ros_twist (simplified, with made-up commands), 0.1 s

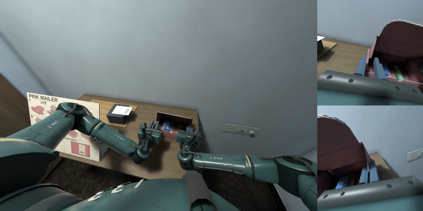R 521 -42 88, 98 -4 -17, -5 -100 -5, 2. L 482 152 96, 98 2 -20, 3 -100 0, 22. Base. Camera 110 24 569, 73 21 -65, 28 -96 0

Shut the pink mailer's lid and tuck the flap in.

right_twist: {linear: {x: 0.000, y: 0.000, z: 0.000}, angular: {x: 0.00, y: 0.00, z: 0.00}}
right_gripper: {position: 0.000}
left_twist: {linear: {x: -0.013, y: 0.068, z: 0.049}, angular: {x: 0.58, y: 0.33, z: -0.24}}
left_gripper: {position: 0.025}
cmd_vel: {linear: {x: 0.000, y: 0.000}, angular: {z: 0.00}}
